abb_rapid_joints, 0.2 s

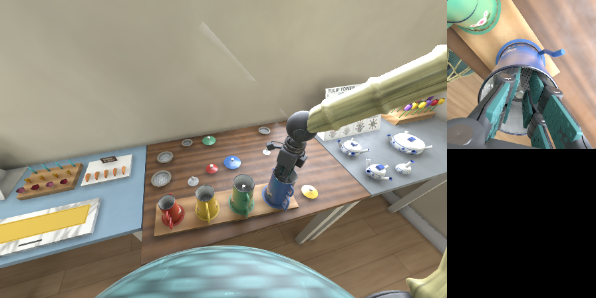R joints 149 37 19 137 -70 -44 17, 507 -239 964, 0 0 -100, 71 -70 0, 15. Torso joints 639. Base. Camera 131 -3 1490, 70 -2 -71, -3 -100 0
MoveAbsJ [149.3,37.0,18.6,137.0,-70.4,-44.0,16.8], vmax, fine, tool0;
g_MoveTo 15.1;
Set_torso [639.3];
Set_base [0.0,0.0,0.0];

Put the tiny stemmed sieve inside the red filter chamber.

MoveAbsJ [150.8,37.5,19.0,136.9,-68.5,-45.3,15.5], vmax, fine, tool0;
